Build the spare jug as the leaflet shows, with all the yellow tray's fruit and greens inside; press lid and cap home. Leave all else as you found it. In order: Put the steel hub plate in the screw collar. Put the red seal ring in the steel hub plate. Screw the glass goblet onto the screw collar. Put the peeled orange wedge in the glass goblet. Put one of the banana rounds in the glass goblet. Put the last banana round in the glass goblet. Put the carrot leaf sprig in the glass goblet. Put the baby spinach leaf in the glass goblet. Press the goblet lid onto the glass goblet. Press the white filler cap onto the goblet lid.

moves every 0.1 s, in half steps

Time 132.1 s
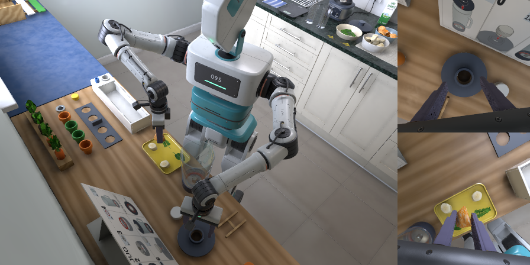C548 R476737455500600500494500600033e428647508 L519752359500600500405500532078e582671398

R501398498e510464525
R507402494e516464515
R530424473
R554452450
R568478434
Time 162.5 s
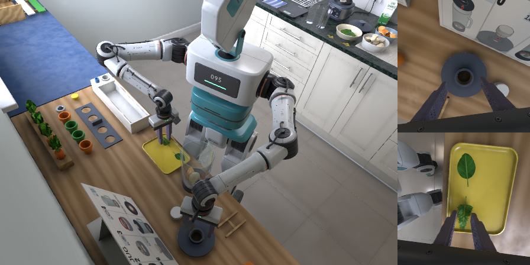C548 R479765474500600500419500441034e419674512 L519752359500600500405500532078e582671398

R502408501e501446520
R500398500e505440521
R499396502e505444526
R499394502
R500394500
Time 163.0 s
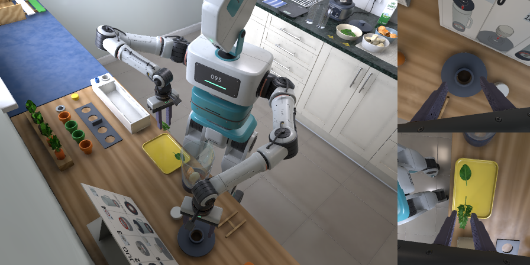C548 R479737475500600499419499441034e419660519 L519752359500600500405500532078e582671398

R500394500
R504396495
R516412474e524450481
R532432450
R547462428
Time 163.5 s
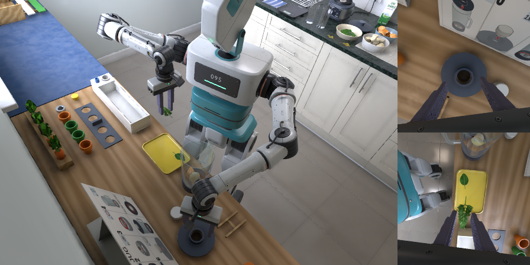C548 R483712469500600500420500441034e425647517 L519752359500600500405500532078e581671398

R556490416
R558502411
R559502409e558488415
R559500409e564490422
R559502409e567496425
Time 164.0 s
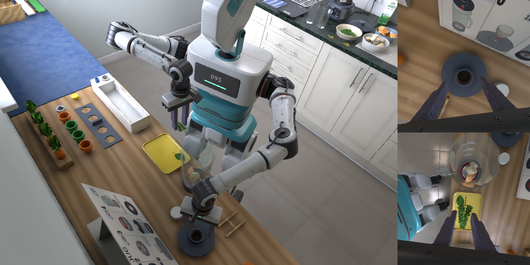C548 R499710445500600501420500441034e441643492 L519752359500600500405500532078e582671398

R557504408e568504430
R555508412e568512434
R545536427e555522446
R533568446e536534456
R517592466e517542468
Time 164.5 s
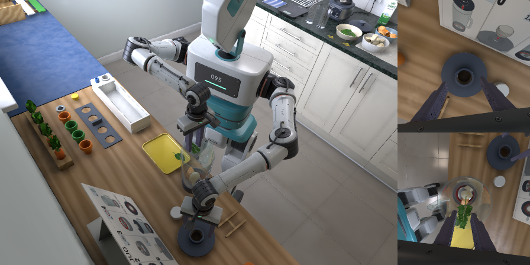C548 R512718424500600501420500441034e457647475 L519752359500600500405500532078e582671398

R506604483e502546477
R503602493e496548481
R505592493e500544483
R504572495e503534486
R501548496498500499515
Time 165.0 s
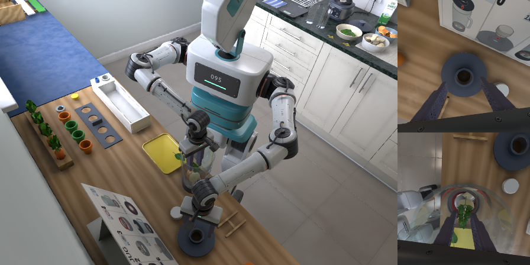C548 R514744421500600500419500441034e459659469 L519752359500600500405500532078e582671398

R501524498
hold
hold
hold
hold
